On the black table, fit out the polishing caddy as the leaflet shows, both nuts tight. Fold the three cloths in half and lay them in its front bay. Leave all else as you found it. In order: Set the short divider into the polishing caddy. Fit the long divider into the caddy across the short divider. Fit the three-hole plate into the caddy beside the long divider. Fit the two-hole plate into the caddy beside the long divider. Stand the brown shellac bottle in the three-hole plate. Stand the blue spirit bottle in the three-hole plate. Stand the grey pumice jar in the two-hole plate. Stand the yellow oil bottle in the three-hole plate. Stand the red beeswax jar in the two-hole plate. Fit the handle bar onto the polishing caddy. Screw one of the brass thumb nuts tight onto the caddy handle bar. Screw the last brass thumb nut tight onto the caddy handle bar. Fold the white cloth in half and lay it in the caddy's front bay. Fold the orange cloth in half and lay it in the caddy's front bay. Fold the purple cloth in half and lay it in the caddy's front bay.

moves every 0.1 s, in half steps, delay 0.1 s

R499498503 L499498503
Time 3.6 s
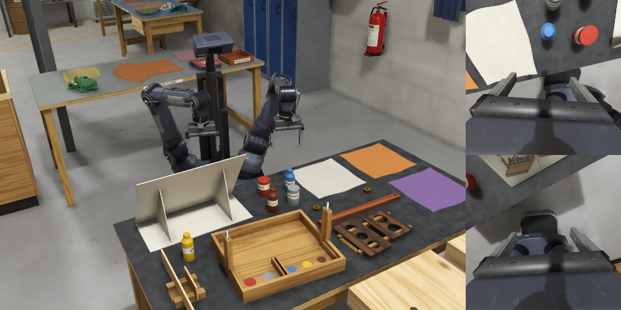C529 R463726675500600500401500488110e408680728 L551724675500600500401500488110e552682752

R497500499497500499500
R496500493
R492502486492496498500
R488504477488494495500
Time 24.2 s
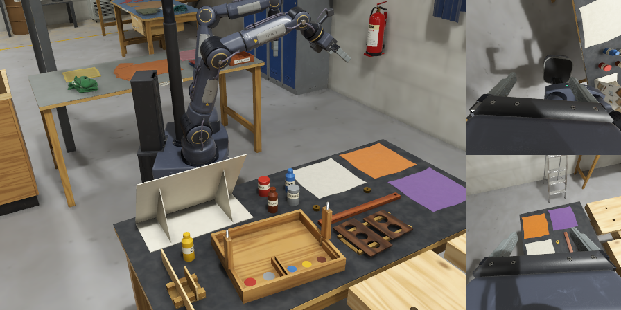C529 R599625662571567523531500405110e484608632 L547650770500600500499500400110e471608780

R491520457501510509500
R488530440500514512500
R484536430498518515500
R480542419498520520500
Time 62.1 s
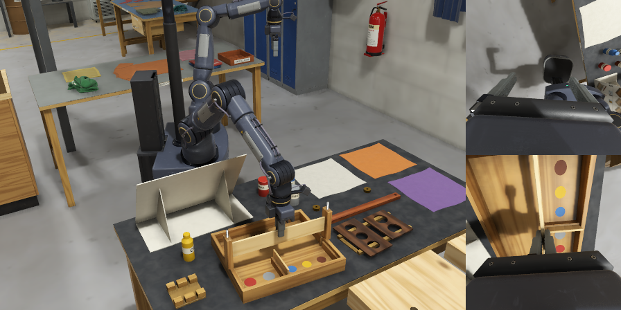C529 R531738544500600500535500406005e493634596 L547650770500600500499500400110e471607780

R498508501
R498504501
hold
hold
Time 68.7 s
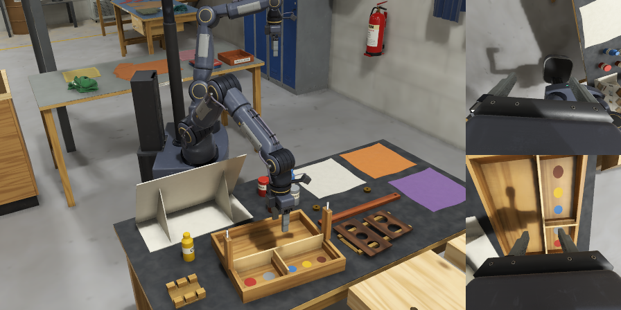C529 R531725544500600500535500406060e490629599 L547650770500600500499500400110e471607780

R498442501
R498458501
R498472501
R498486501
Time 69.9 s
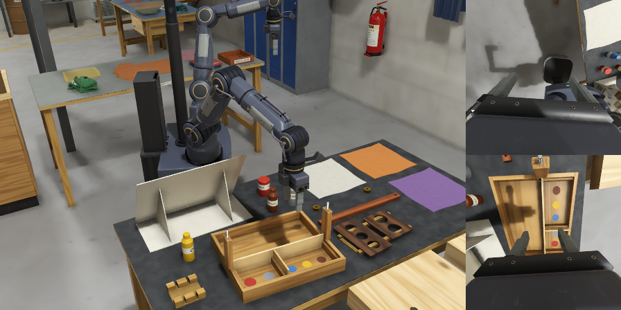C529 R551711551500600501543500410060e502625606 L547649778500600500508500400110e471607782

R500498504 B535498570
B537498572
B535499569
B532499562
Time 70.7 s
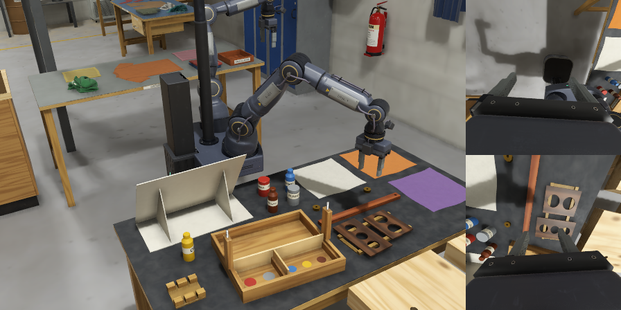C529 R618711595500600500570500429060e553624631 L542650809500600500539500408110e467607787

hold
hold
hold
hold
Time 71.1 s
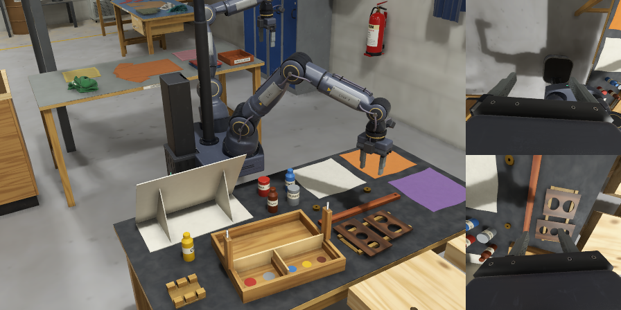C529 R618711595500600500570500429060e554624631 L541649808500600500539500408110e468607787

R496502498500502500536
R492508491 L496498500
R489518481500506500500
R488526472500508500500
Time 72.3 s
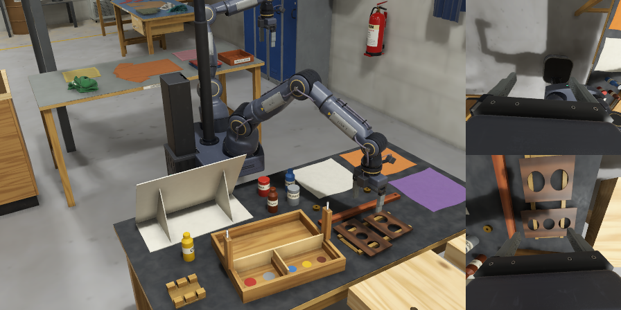C529 R609736573500600500551500414096e560638620 L542649808500600500539500408110e468607787

R489558478
R491560485
R492556491
R492552491
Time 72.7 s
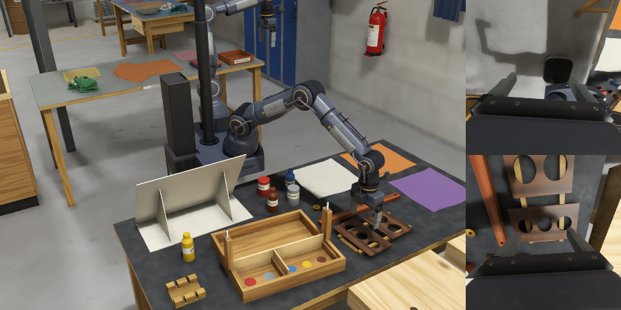C529 R608749570500600500550500414096e563646615 L542649808500600500539500408110e468607787

R493540492
R494532494
R496520498
R497512499
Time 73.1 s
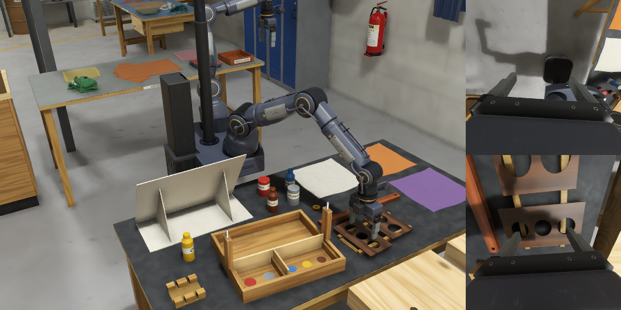C529 R607756568500600500550500414096e564650614 L542649808500600500539500408110e468607787

R497502499
hold
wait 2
R499500503
R500504504500502500500
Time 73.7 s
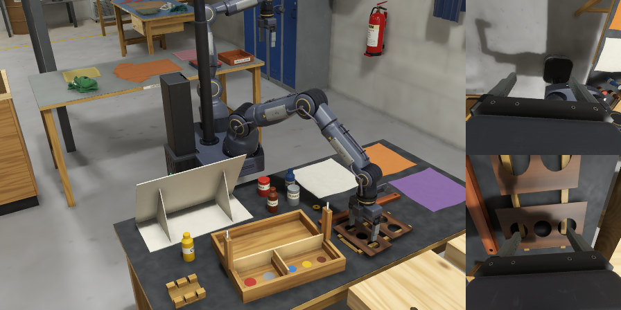C529 R607757568500600500550500414096e564651613 L542649808500600500539500408110e468607787

R500508504
R499510503
R498510501
R498510501
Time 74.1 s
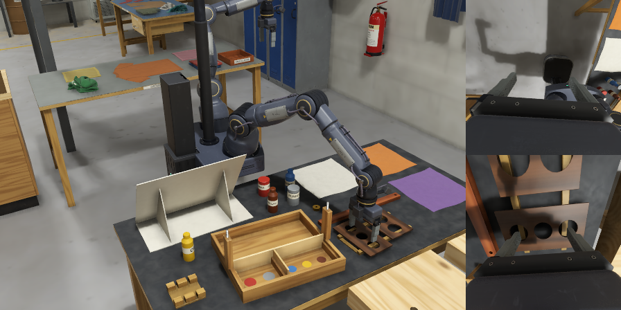C529 R607760569500600500550500413096e565652613 L542649808500600500539500408110e468607787

R498508501
R498508501
R497506499
R496506500
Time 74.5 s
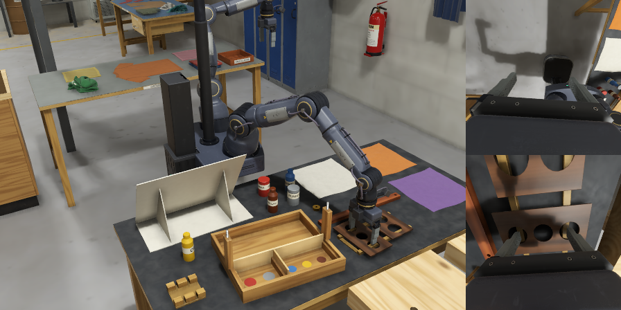C529 R607762569500600500550500413096e565654613 L542649808500600500539500408110e468607787

R497504502
R497504502
R498504501
R498504501
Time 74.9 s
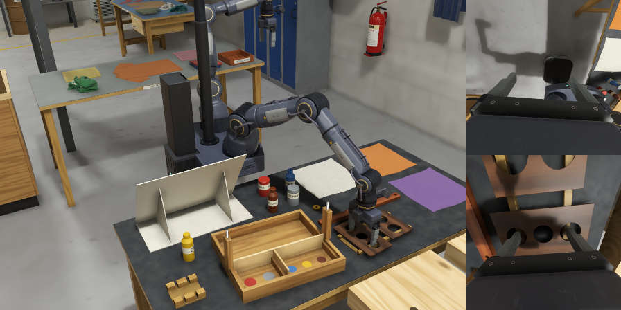C529 R607763569500600500550500413096e566655612 L542649808500600500539500408110e468607787

R498504501
R498498501
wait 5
R498498501500500500493
hold
hold
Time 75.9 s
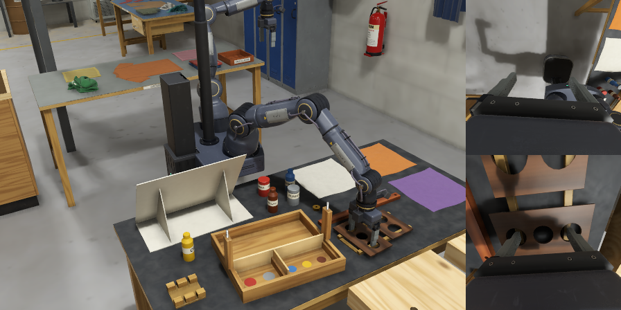C529 R607764569500600500550500413096e566655612 L542649808500600500539500408110e468607787

hold
R498498501500500500493
R497498499500500500493
R497498499500500500493
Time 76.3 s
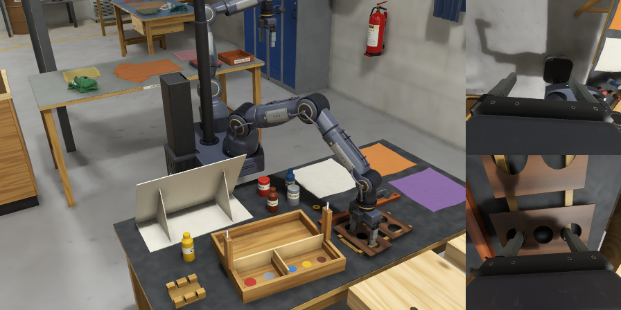C529 R607764569500600500550500413082e566655612 L542649808500600500539500408110e468607787

R496498500500500500493
R497498502500500500493
R498498501500500500493
R498498501500500500493
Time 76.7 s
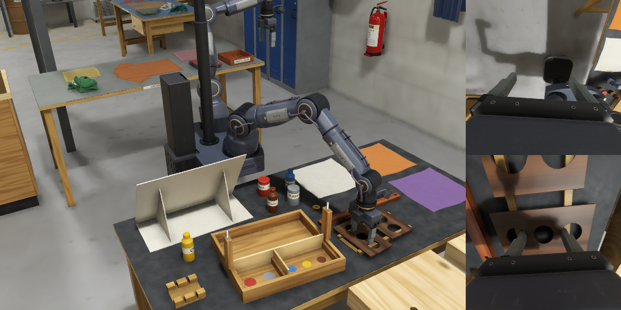C529 R607764568500600500550500413069e566655612 L542649808500600500539500408110e468607787

hold
hold
R498498501500500500493
R498498501500500500504
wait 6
R498494501
R497490502
R498480501
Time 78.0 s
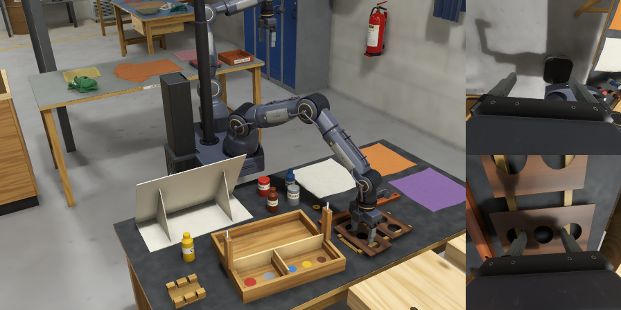C529 R607763569499600500550500413069e566654612 L542649808500600500539500408110e468607787

R497474499
R498472501
R497472502
R497476502
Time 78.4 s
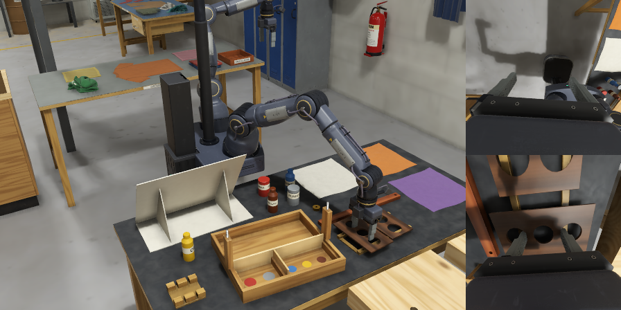C529 R607758569499600500550500413069e564651613 L542649808500600500539500408110e468607787

R498484501
hold
hold
R497496499
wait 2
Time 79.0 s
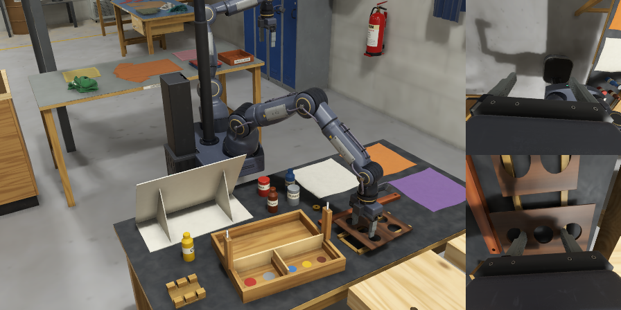C529 R607756568499600500550500413069e564650614 L542649808500600500539500408110e468607787

hold
R498492501
R498482501
R497466502
R497454502
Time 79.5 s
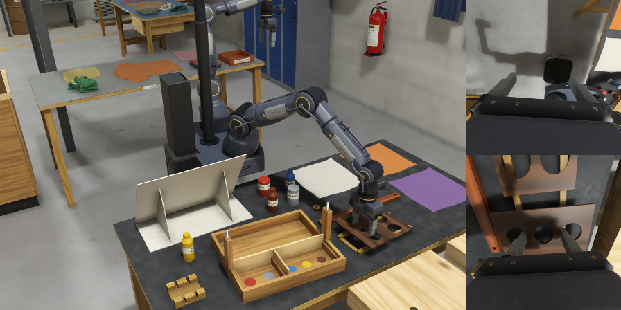C529 R607754568500600500550500413069e564649614 L542649808500600500539500408110e468607787

R498436501
R497422502
R497410502
R497408502
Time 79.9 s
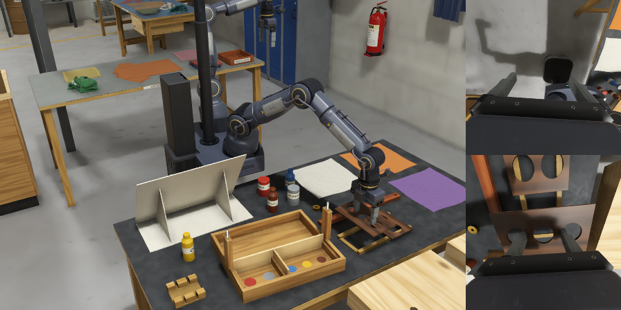C529 R607738569500600500550500413069e559640617 L541649808500600500539500408110e468607787

R497404499499500498500
R495408499499502498500
R485418495500512500500
R479434492500524500500
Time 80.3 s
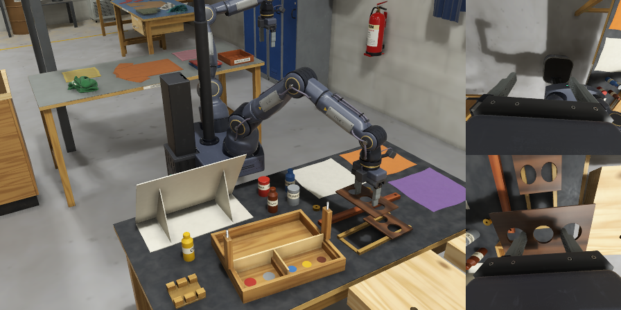C529 R607721568500600500549499413069e556634620 L542649808500600500539500408110e468607787

R474448488500532500500
R469456486500534500500
R464470482500534500500
R459484478500534500500
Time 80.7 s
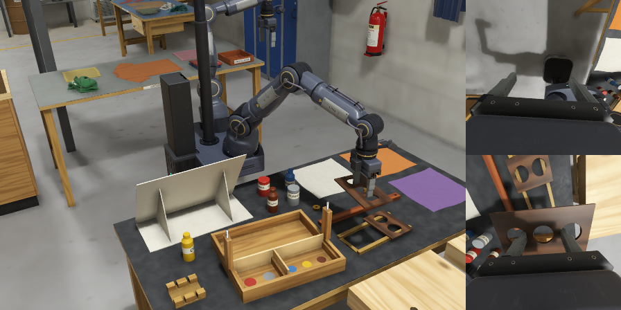C529 R600711565500600500525500403069e551628622 L542649808500600500539500408110e468607787

R454492474500536500500
R454496474502536499500
R454498474500534500500
R454498474500534500500
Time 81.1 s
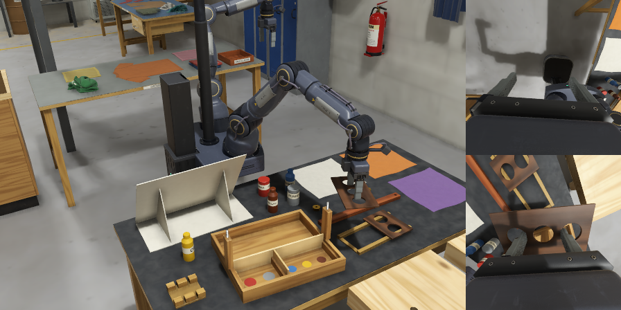C529 R591710559500600500499500400069e548627621 L542649808500600500539500408110e468607787

R454498474500534500500
R454498474500534500500
R455498475500534500500
R454498474499534498500
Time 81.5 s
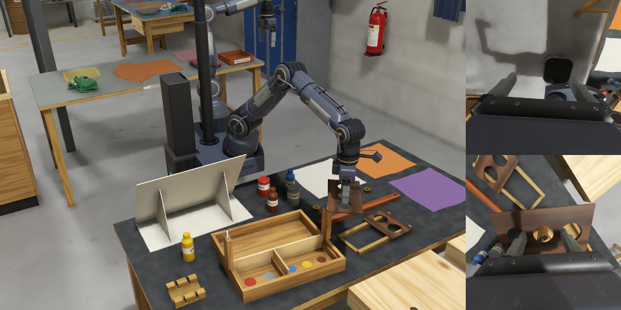C529 R582710554500600500474500403069e546627619 L542649808500600500539500408110e468607787

R454498474499534498500
R455498475500534500500
R455498475500534500500
R454498474500534500500
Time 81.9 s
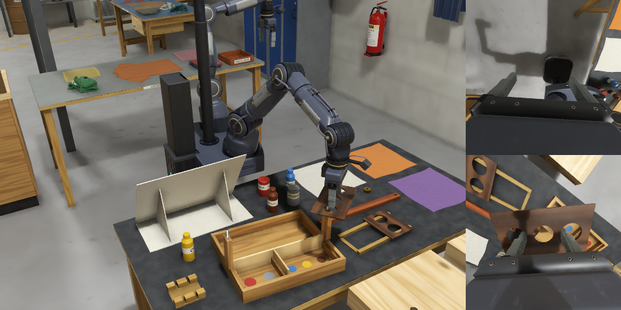C529 R573710548500600500451500413069e545627617 L542649808500600500539500408110e468607787

R454496474500534500500
R454496474500534500500
R455498475500534500500
R455498475500534500500
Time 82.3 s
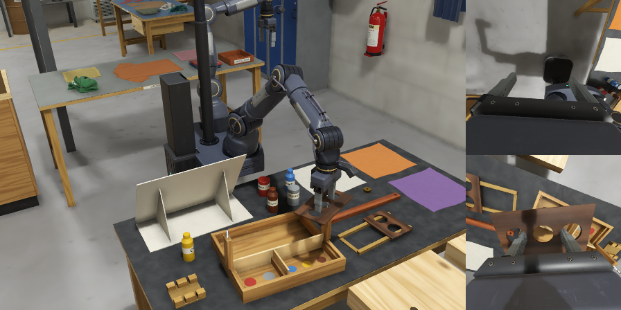C529 R564710543500600500430500428069e543629615 L541649808500600500539500408110e468607787

R454498474500534500500
R457500474500534500500
R462516479500534500500
R470532485499534498500
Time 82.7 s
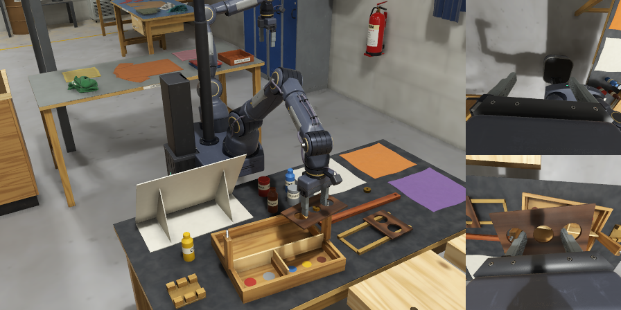C529 R557710538500600500416500445069e542631612 L541649808500600500539500408110e468607787

R482554492499530498500
R491566496500526500500
R497564499
R498552501
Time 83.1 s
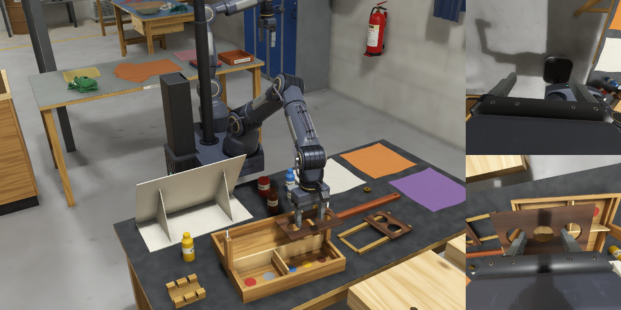C529 R554724536500600500407500464069e544636608 L541649808500600500539500408110e468607787

R498534501
R498518501
hold
hold
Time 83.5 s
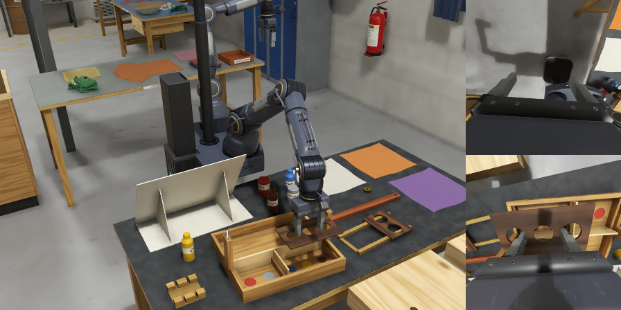C529 R554729536500600500407500463069e545638607 L541649808500600500539500408110e468607787

hold
R497498502500502500500
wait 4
R498500501
R498504501
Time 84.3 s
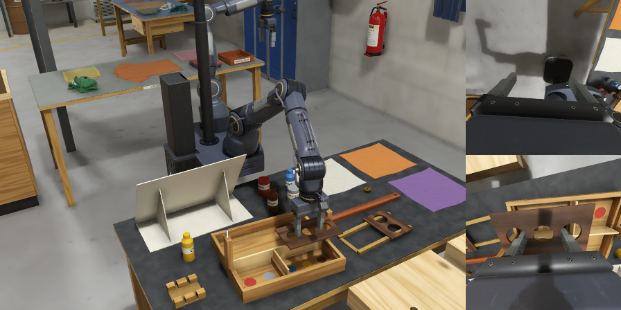C529 R553730536500600500407500464069e545638607 L541649808500600500539500408110e468607787

R498512501
R499518503
R498526504
R498532504
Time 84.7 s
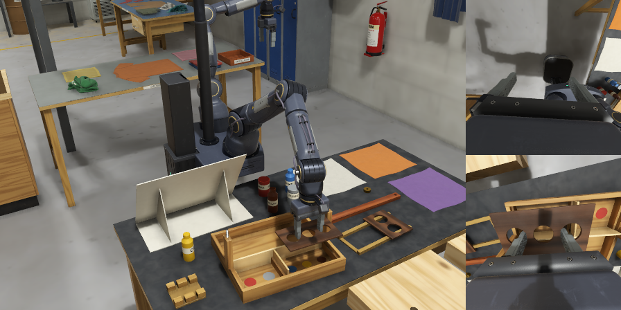C529 R554733536500600500407500464069e546640606 L541649808500600500539500408110e468607787

R497538502
R497542502
R497540502499502498500
R498536504
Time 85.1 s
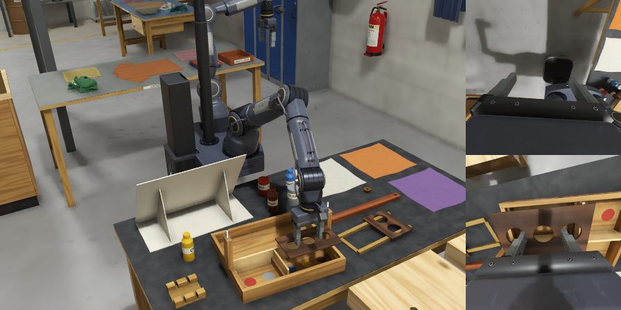C529 R553740536500600500407500464069e547643604 L541649808500600500539500408110e468607787

R499528503
R499522503
R498512501
R497506502
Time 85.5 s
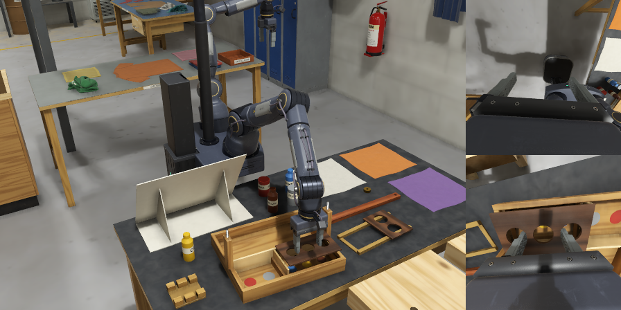C529 R554748537501600500406501465069e547647602 L541649808500600500539500408110e468607787

hold
hold
R498498501
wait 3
R496502500
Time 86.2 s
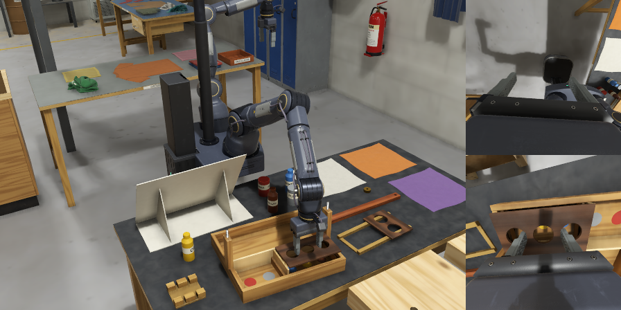C529 R554749537501600500406501465069e547647602 L541649808500600500539500408110e468607787

R496504500501500502500
R497504502
R498504501
R498504501
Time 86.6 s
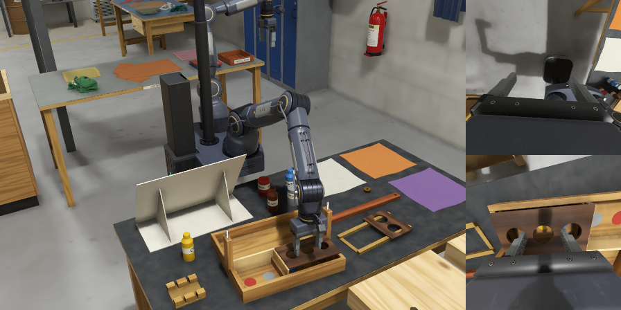C529 R553750536499600500406499465069e548648602 L541649808500600500539500408110e468607787

R498498501500500500500
R498496501501500497500
hold
hold
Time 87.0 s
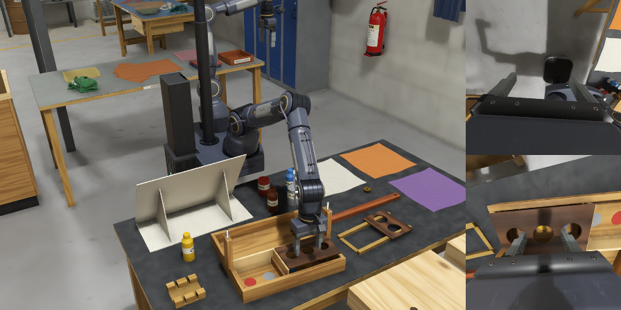C529 R553750536500600500406500465069e548648602 L541649808500600500539500408110e468607787

hold
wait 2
R499498503
R500498504499500498500
hold
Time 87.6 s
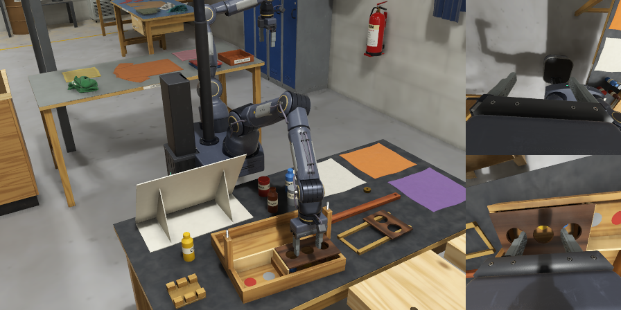C529 R553750537500600500406500465069e548648602 L541649808500600500539500408110e468607787

hold
R498500501
R498502501
R498504501
R500506500
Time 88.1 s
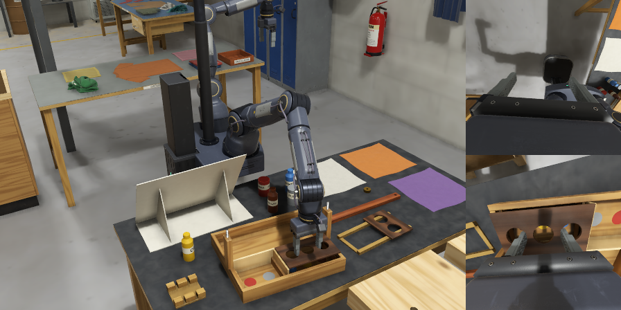C529 R553750537499600500406499465069e548648602 L541649808500600500539500408110e468607787

R498498501500500500500
R499496503501500497500
R498496501
hold
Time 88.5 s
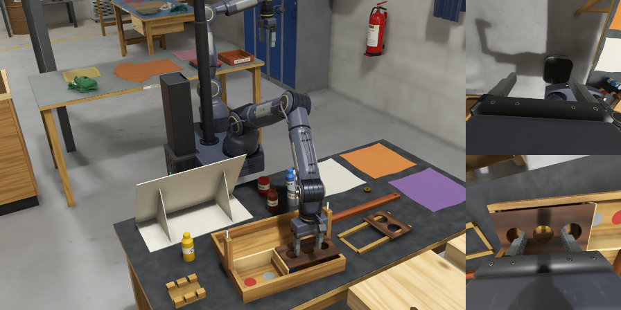C529 R553750537499600500406499465069e548648602 L542649808500600500539500408110e468607787

hold
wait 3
R499496498
hold
hold
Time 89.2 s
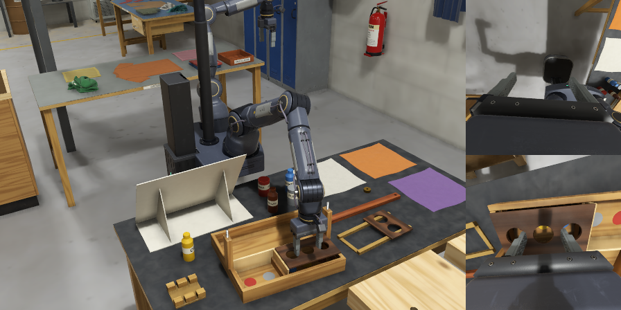C529 R554750536500600500406500465069e548648602 L541649808500600500539500408110e468607787

R498500501
R498502501
R498504501
R498504501
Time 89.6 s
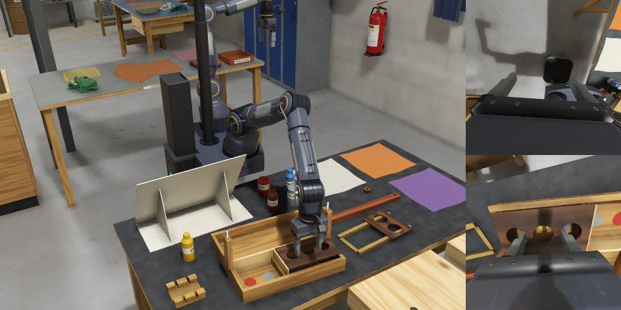C529 R554750536500600500406500465069e548648601 L541649808500600500539500408110e468607787

R498504501
R498504504
R498506504
R498508504
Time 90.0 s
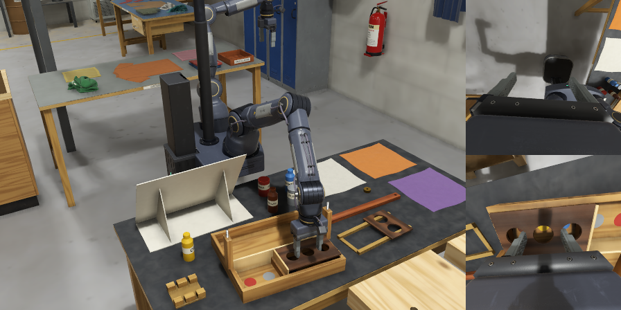C529 R553752537500600500406500465069e548649601 L541649808500600500539500408110e468607787

R498506501
R498506501
R498504501
R497504502
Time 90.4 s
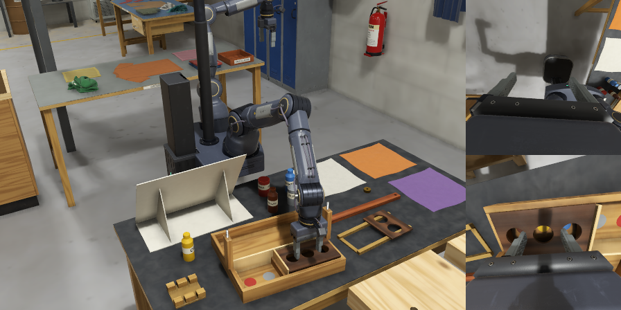C529 R554753537500600500406500465069e548650601 L541649808500600500539500408110e468607787

R497504502
R498506501
R498506501
R498496501500500500500
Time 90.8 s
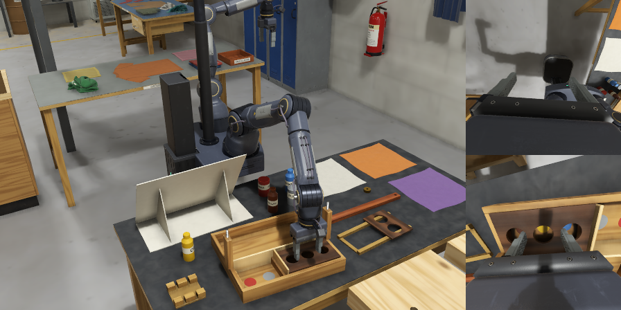C529 R553755537501600500406500465069e548651600 L541649808500600500539500408110e468607787

hold
hold
hold
hold
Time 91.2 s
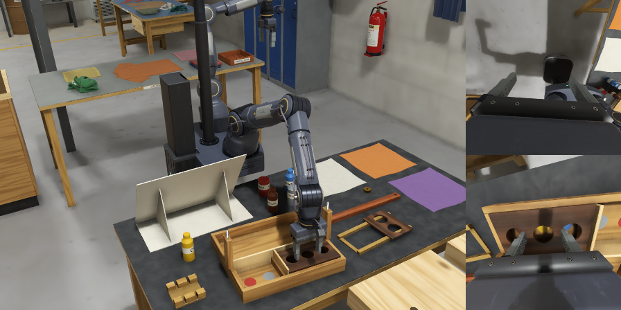C529 R553754537501600500406500465069e548650600 L541649808500600500539500408110e468607787

hold
hold
R498496504
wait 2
R497498502
R497500502
hold
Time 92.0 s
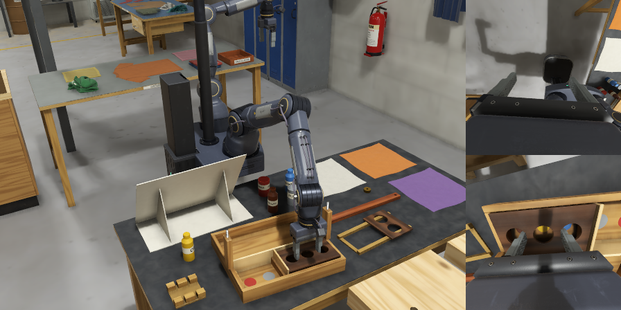C529 R553754537501600500406500465069e548650601 L541649808500600500539500408110e468607787

R497502502
R498502501
R498502501
R498502501
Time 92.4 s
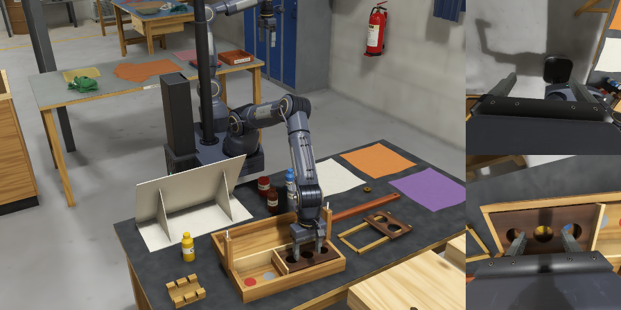C529 R553755537501600500406500465069e548650600 L541649808500600500539500408110e468607787

R498504501
R498504501
R498504501
R498504501
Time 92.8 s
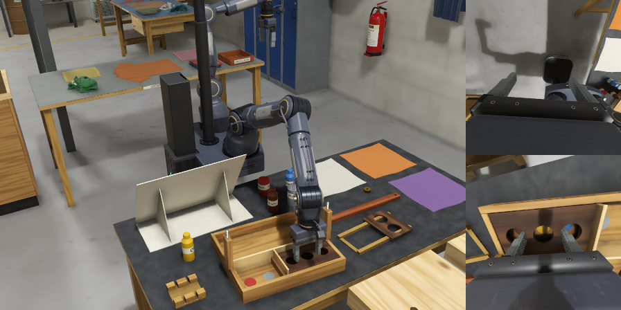C529 R553756537501600500406500465069e548651600 L541649808500600500539500408110e468607787

R498504501
R498504501
R498506501500500500500
R498506501
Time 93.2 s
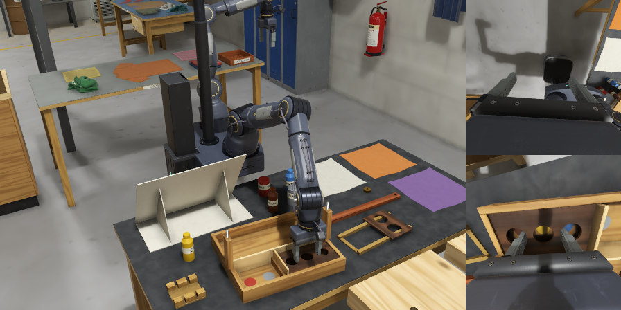C529 R553757537500600500406500465069e548652600 L541649808500600500539500408110e468607787

R498506501
R498498501500500500500
hold
hold
hold
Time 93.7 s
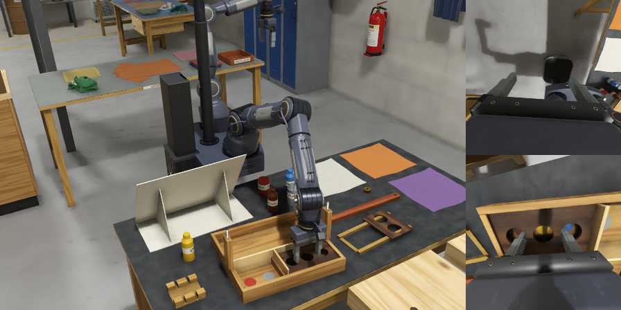C529 R553757537500600501406500465069e548652600 L541649808500600500539500408110e468607787

hold
hold
R497498502500500500519
hold
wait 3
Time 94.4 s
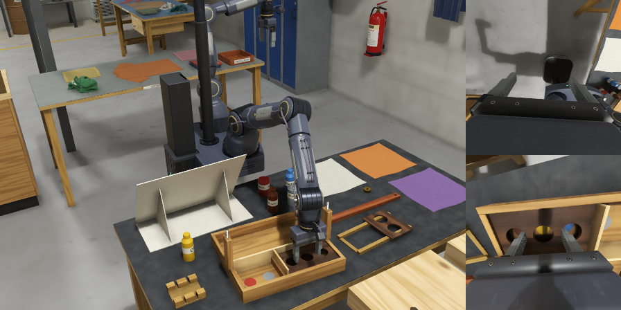C529 R553757537500600501406500465077e548652600 L541649808500600500539500408110e468607787

hold
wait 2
R498494501
R498488501
R499480503
